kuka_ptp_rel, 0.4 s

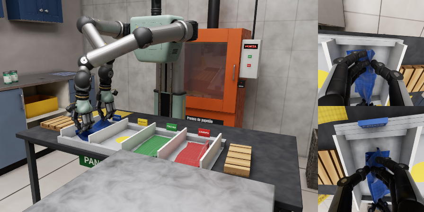R joints 97 0 -127 89 -59 7 80, 495 -19 76, 2 -10 -99, -15 98 -10, 0, tips 0 -10 144, 23 18 147, 0 6 144, -23 18 147. L joints 86 -5 -127 41 -53 27 -114, 669 11 66, 3 -14 -99, 15 -98 14, 0, tips 0 8 144, 23 -18 147, 0 -10 144, -23 -18 147. Torso joints 816. Base. Camera 1359 950 460, -79 -56 -25, -58 81 1

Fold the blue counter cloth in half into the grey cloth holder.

R: PTP_REL {A1 0.85, A2 2.66, A3 2.52, A4 2.32, A5 1.66, A6 0.29, A7 -0.21}
L: PTP_REL {A1 2.12, A2 1.23, A3 0.49, A4 2.94, A5 -1.85, A6 -0.43, A7 0.33}
